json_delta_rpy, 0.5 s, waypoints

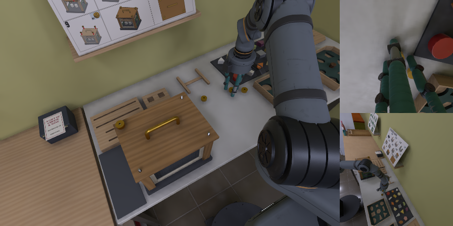R 584 -190 15, -1 0 -100, 87 -50 -1, 42. Base. Camera 192 273 670, 53 -19 -82, -46 -89 -9

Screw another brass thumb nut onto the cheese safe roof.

{"arm": {"position": {"x": 0.0, "y": -0.1, "z": -0.1}, "grip": 0.01}}
